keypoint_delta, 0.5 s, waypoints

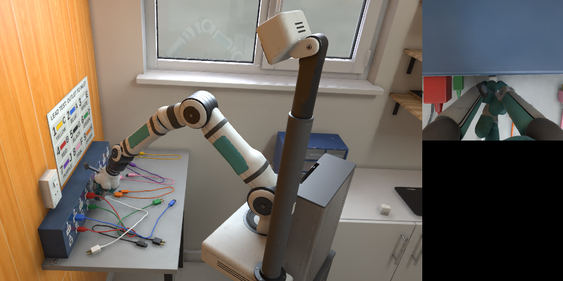R -426 898 1125, -49 87 6, 71 36 61, 15, tips 0 24 108, -23 9 82, 8 12 147, 4 -7 129, -14 -4 146. Base. Camera 944, 3 48 88, 100 -5 0

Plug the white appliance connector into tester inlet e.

R496501500488494491509505509t500504492i503498512m508510500r505496493l487496499 B500500500
